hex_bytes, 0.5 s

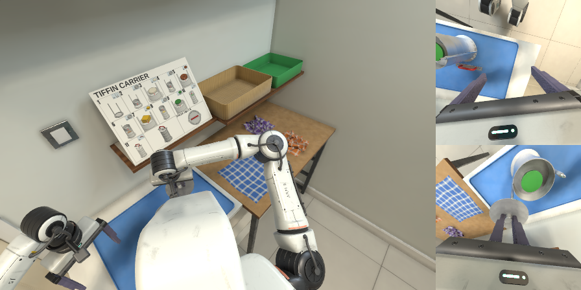R -181 626 454, -6 91 41, -99 0 -16, 21. L -397 662 198, 0 100 0, -40 0 -92, 128. Base. Camera 900, -3 69 73, 100 5 0

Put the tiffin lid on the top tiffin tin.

AFBA416B0906807A2EE06800800800800800800000800800800
